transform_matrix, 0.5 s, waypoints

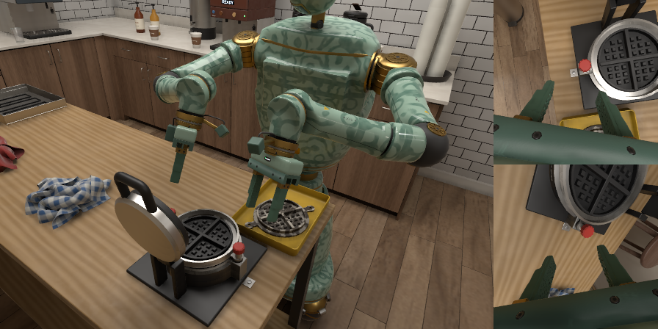R 588 -121 172, 42 -1 -91, 72 61 33, 60. L 591 122 180, 43 -1 -90, -36 -92 -16, 60. Base. Camera 1044 348 604, -73 -43 -53, -53 85 4
right matrix: -0.548 0.724 0.419 0.588 0.794 0.607 -0.011 -0.121 -0.262 0.327 -0.908 0.172; gripper: 0.060
left matrix: 0.831 -0.359 0.426 0.591 -0.393 -0.919 -0.007 0.122 0.394 -0.162 -0.905 0.180; gripper: 0.060
base: 0.000 0.000 0.000

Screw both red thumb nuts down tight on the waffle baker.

right matrix: -0.590 0.655 0.472 0.580 0.745 0.667 0.004 -0.123 -0.312 0.354 -0.882 0.176
left matrix: 0.834 -0.276 0.479 0.584 -0.319 -0.948 0.011 0.125 0.451 -0.162 -0.878 0.186
